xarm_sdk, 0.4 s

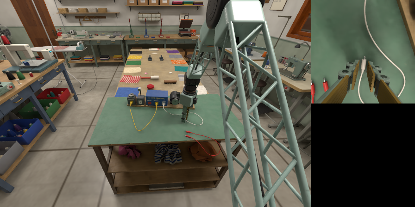R 819 -63 24, 0 0 -100, 79 -61 0, 24. Base. Camera 67 205 733, 80 -4 -59, -5 -100 0
arm.set_servo_cartesian([819.0, -63.1, 23.9, -179.9, 0.0, 52.4])
arm.set_gripper_position(115)
base.move(0.0, 0.0, 0.0)

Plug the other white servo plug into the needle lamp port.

arm.set_servo_cartesian([819.3, -62.8, 24.0, -179.9, 0.0, 52.4])
arm.set_gripper_position(0)
